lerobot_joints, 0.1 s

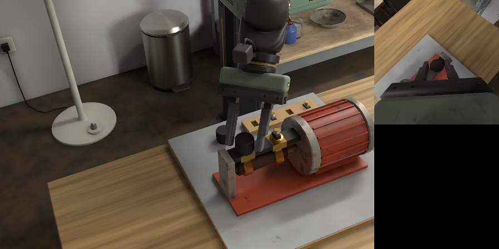R joints 21 52 -14 62 4 31 13, 721 -406 135, 43 -40 -81, -67 -74 1, 41. Torso joints 520. Camera 1267 -674 706, -72 22 -65, 36 93 -8
{"j1.pos": 21.3, "j2.pos": 52.2, "j3.pos": -14.3, "j4.pos": 62.4, "j5.pos": 3.8, "j6.pos": 31.4, "j7.pos": 12.8, "grip.pos": 37, "t1.pos": 519.6}

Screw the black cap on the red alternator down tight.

{"j1.pos": 37.4, "j2.pos": 51.9, "j3.pos": 8.1, "j4.pos": 61.8, "j5.pos": 5.8, "j6.pos": 32.0, "j7.pos": -19.9, "grip.pos": 37, "t1.pos": 519.5}
